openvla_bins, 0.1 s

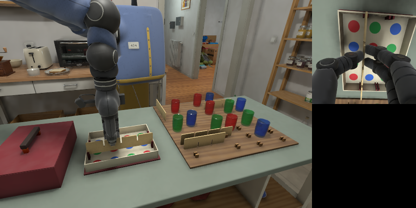R -145 113 543, -2 90 44, -28 -43 86, 0, tips 0 -11 176, 15 9 178, -15 9 178. Base. Camera 404, 1 -91 -42

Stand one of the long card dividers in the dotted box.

128 130 129 128 128 128 1 128 128 128 128 128 128 128 128 128 128 128 128
